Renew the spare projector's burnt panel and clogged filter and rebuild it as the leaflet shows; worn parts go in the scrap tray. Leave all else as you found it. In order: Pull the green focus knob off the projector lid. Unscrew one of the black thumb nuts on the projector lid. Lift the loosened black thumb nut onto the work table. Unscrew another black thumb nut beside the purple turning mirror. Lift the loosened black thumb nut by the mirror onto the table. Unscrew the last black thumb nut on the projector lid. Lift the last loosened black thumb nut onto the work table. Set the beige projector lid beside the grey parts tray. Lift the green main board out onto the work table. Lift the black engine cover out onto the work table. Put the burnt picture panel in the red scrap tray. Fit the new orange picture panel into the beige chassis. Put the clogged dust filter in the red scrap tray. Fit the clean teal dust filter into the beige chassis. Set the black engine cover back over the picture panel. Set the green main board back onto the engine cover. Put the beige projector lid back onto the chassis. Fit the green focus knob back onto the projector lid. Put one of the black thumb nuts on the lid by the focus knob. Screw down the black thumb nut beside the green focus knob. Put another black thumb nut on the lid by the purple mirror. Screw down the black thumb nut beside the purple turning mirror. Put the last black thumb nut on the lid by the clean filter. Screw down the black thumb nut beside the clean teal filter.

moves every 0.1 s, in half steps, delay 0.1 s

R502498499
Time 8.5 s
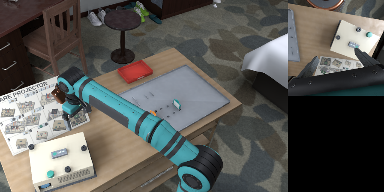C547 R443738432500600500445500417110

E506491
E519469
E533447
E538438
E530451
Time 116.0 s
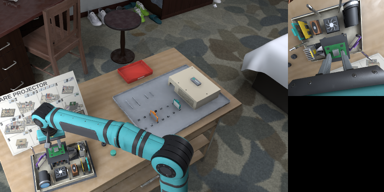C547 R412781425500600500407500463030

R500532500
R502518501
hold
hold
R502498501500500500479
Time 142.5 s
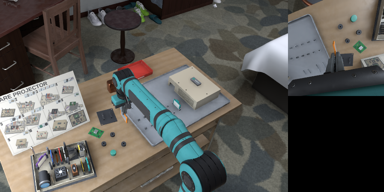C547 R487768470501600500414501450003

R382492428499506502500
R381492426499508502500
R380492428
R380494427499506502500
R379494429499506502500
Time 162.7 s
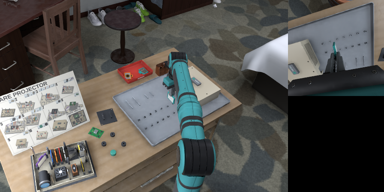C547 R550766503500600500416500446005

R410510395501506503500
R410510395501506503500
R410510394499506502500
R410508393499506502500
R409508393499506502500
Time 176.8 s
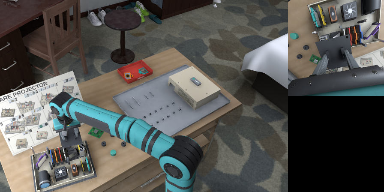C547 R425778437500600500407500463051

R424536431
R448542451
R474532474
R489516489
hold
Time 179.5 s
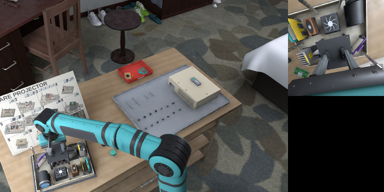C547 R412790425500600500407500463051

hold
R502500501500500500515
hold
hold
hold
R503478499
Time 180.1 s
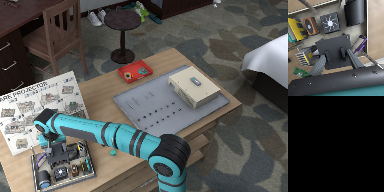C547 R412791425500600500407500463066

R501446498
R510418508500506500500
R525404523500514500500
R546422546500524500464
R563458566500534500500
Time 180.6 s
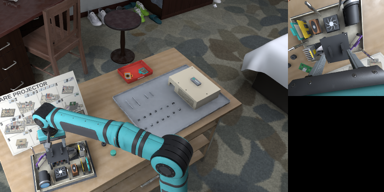C547 R413780426500600500406500466066

R575500579500540500500
R579528583500544500500
R581540584502544500500
R582544584502544498500
R583548584502544498500
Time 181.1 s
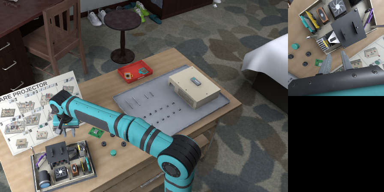C547 R427778442499600499400499493030

R582548582500544498500
R581552583500544500500
R579556583502544500500
R572562576502540500500
R557568559502532499500
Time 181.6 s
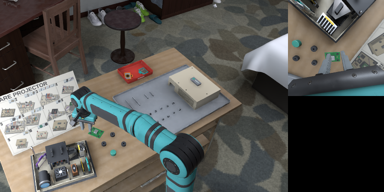C547 R444789460499600499403500526030

R538560538502520499500
R522538517
R509514505502504499500
hold
hold
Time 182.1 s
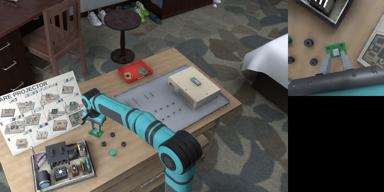C547 R452800468500600500408500540030

hold
hold
hold
R498498496
hold
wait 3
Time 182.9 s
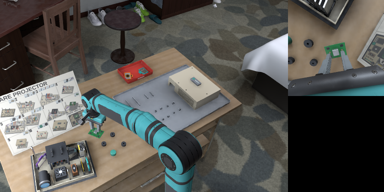C547 R452800468500600500408500540030

R502516499
R502532499
R502534499
hold
hold
hold
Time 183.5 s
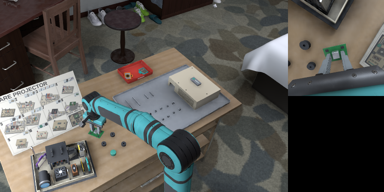C547 R452805468500600500408500540030

R500498500500500500479
hold
hold
R501498497
hold
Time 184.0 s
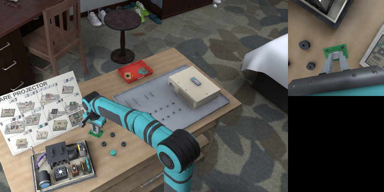C547 R452805468500600500408500540019

hold
R501474497
R497450493500498500500
R481424476500488500500
R460416454500476500500
R441422436500466500500
R431434423500460500500
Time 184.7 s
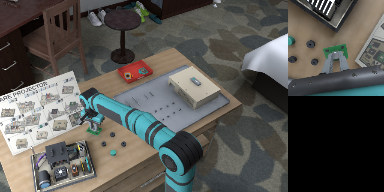C547 R449795465500600500406500535019

R426446418500458500500
R424456416500458500500
R424460416498458500500
R424462416498458500500
R423462416498456502500
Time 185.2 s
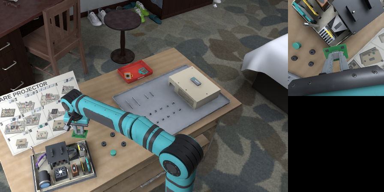C547 R434784448501600501400501505019

R425462417498456502500
R424468416500458502500
R426478421500460500500
R440500433500466500500
R457516451498474501500
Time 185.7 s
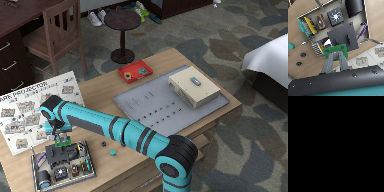C547 R418777431500600501403501474019

R477520474497486501500
hold
hold
hold
R503498499
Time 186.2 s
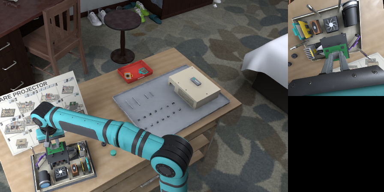C547 R412779425500600500407500463019

hold
hold
R504498500
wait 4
R502500501
R500504500
R500508500
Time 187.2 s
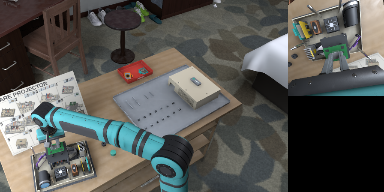C547 R412780425500600500407500463019

R500508500500502500500
R502508501
R502508501
R503510499
R503510499
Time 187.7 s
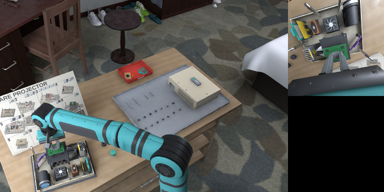C547 R412782425500600500407500464019

R503510499
R502510501
R502510501
R503510499
R501508498
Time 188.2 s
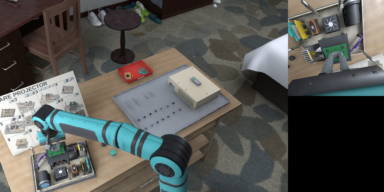C547 R412785425500600500407500464019

hold
hold
R502500501500500500511
hold
hold
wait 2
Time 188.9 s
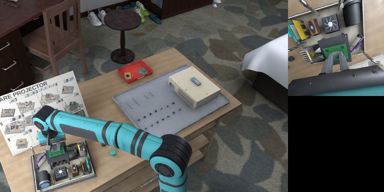C547 R412786425500600500407500464019

hold
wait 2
R503492499
R504462501
R510430506
R537414525500498500500
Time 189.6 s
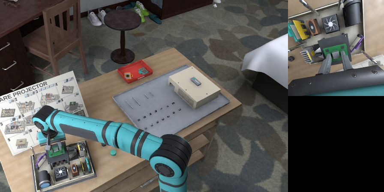C547 R412785425500600500407500464030

R570420546500496500519
R598446568500496500500
R611470578500496500500
R618490582500496500500
R619498583500496500500
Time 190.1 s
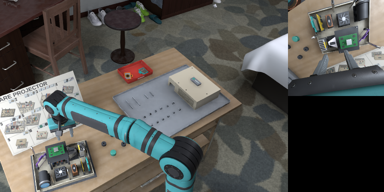C547 R426771435500600500407500462049

R621500583503496499500
R621502584503496499500
R620502585503494499500
R620504585
R620502584501496498500
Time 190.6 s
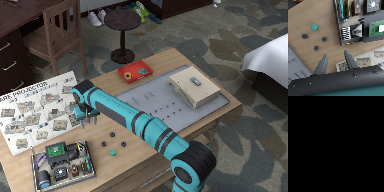C547 R451771453499600500409499459049

R620502584501496498500
R621502582501494498500
R620504583
R621504585503496499500
R620502586503496499500
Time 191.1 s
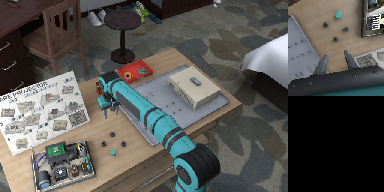C547 R476772471499600499410499456049

R621502585501496498500
R620502583501494498500
R619504583
R621502583501496498500
R620502585501496498500
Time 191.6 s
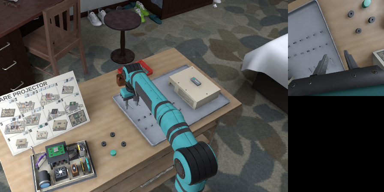C547 R501772489499600499412499453049

R621502583501494498500
R619504583
R621502583501496498500
R620504584501496498500
R620502585501496498500
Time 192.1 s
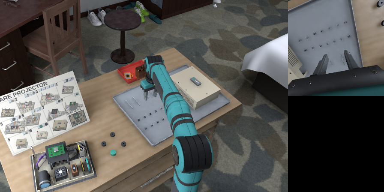C547 R526773507499600499413499450049

R620502584501494498500
R621502583
R620502584502496497500
R620504583501496498500
R620502583501494498500
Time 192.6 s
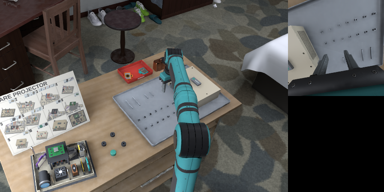C547 R551774524499600499415499448049

R620502584
R620502584501496498500
R619504582501496498500
R618506582501494498500
R616512579
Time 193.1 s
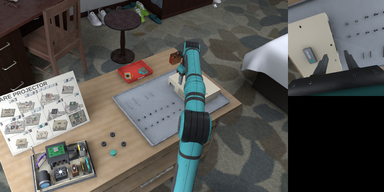C547 R577775543499600499417499445049

R598528566501496498500
R575542549
R544534528
R521518512
hold
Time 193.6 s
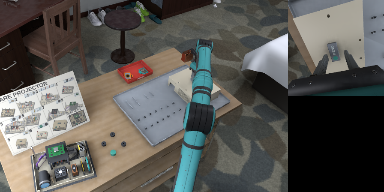C547 R596781556500600499418499442049

hold
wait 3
R498496496
hold
hold
hold
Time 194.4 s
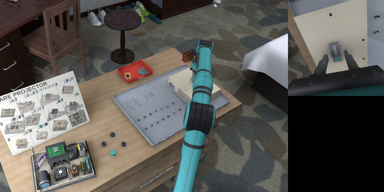C547 R596782557500600500418500442049

hold
R498508499
R500520500
R500530500
R501530498
R500520497
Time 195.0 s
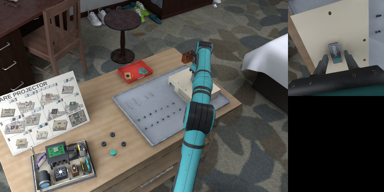C547 R596785557500600500418500442049

R500510497
hold
hold
R500496497500500500471
hold
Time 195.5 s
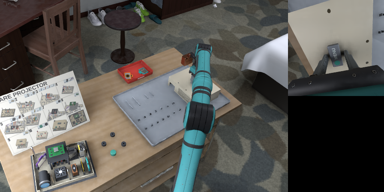C547 R596788557500600500418500442049

hold
hold
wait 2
R500472497
R496446492502498501500
R475416477502494501500
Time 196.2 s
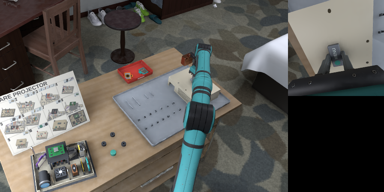C547 R596788557500600500418500442032

R450402457502488501500
R422412437500484500500
R406432422500480500500
R396452415500478500500
R393462412500476500500
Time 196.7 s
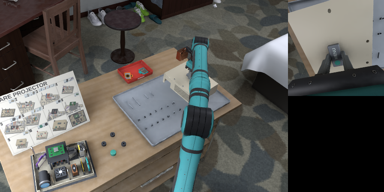C547 R584771548500600500424500435032

R391466412499476501500
R388466411499476501500
R390468411499478501500
R390466410500478500500
R391468409500476500500
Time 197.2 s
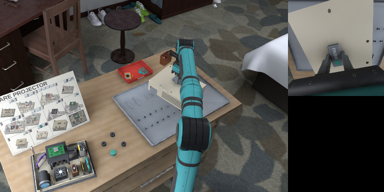C547 R561764530500600500436500423032

R389468409501476502500
R388468410500476503500
R389466413499476503500
R389466411498476501500
R390466411500476500500
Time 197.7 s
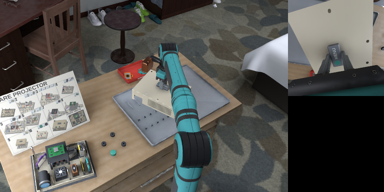C547 R538759511500600500451500413032

R389468409500478500500
R391468410499478503500
R389468411499478503500
R389468411499476503500
R387468411500476500500
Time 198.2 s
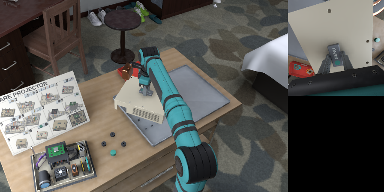C547 R514753493500600500466500406032

R389468410500476500500
R390468410498476501500
R390466411499476502500
R388466413498476502500
R388468411500476502500
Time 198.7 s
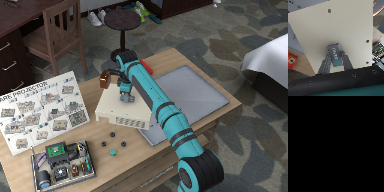C547 R491747474501600500484500401032

R387468410500476502500
R389468410500476502500
R389468410498476500500
R388468411498478500500
R387468411498478502500
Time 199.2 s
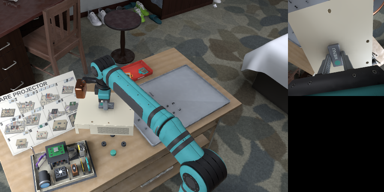C547 R467741456500600501501501400032

R388468411500476502500
R389468411500476502500
R389470413500476500500
R388468412498476502500
R388472412498476502500
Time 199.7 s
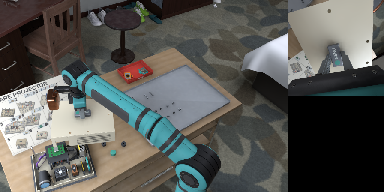C547 R444734437500600501518501402032

R391490412498478502500
R396514417500478500500
R417558435500482500500
R443596456
R472624477497494501500
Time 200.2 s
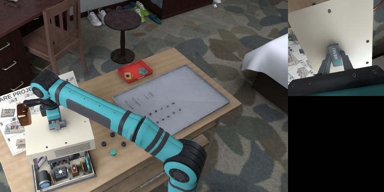C547 R422735420500600501534501406032

R491636490
R499638497
R502636501500500500500
R502618501
R502594501
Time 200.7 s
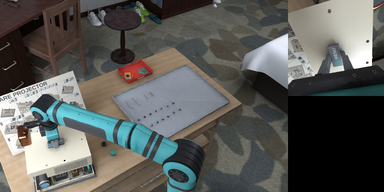C547 R418764417500600500537500407032

R503556499
hold
hold
hold
hold
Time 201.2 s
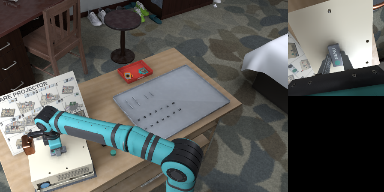C547 R418777417500600500537500407032

hold
R502496501
R504496501
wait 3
R502496501
R500500500
R500504500
R501508498
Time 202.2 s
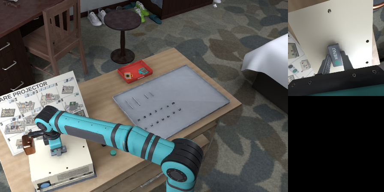C547 R418777417500600500537500407032

R503510499
R503510499
R503510499
R501508498
R501508498
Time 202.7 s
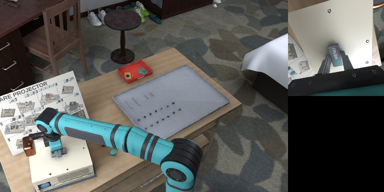C547 R418780417500600500537500407032

R502508501
R502508501
R502506501
hold
R503498499
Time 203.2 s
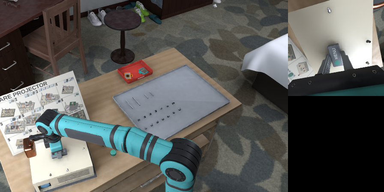C547 R418782417500600500537500407032

hold
hold
R502496501500500500500
hold
hold
hold
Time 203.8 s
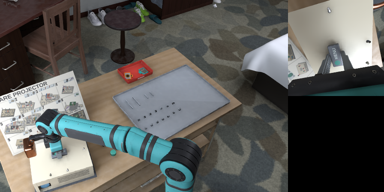C547 R418782417500600499537499407032

R503498499500500500517
hold
hold
hold
hold
R502472501502500501500
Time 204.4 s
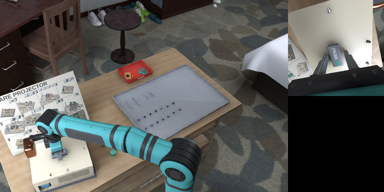C547 R418782417500600499537499407049

R504438500
R526412506502490501500
R554406515500478500500
R583426525500464500500
R598454531500458500500
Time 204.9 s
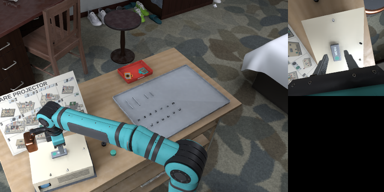C547 R423769419500600500544500410049

R605482532500454500500
R607498533500454500500
R607504532500454500500
R607506531500454500500
R607506532501454499500
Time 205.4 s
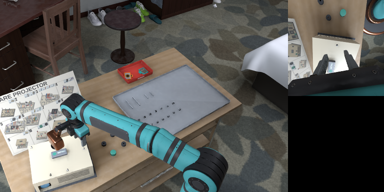C547 R445766426499600500571500430049

R606508533501454499500
R606510533502454499500
R607518531502454499500
R602542530501456497500
R592572527501462497500
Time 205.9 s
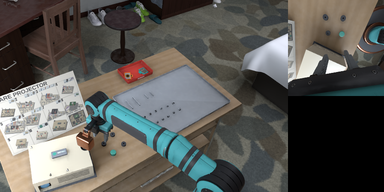C547 R467769433499600500591501458049

R568606521499472498500
R541626513500484500500
R518626505502492499500
R508616500
R503580497
